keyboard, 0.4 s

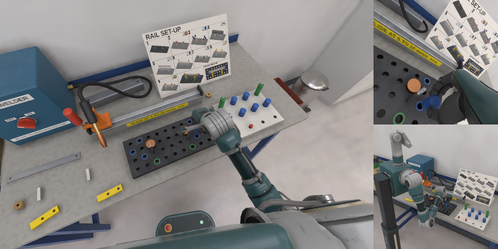R 46 609 344, 1 100 0, -25 0 97, 20, tips 15 28 124, 24 63 125, 5 63 126, -10 42 57, -22 42 52. Base. Head -9 59. Camera 700, 0 86 51, 100 0 0

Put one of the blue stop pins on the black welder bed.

> a2 f8 s1 e1 x15
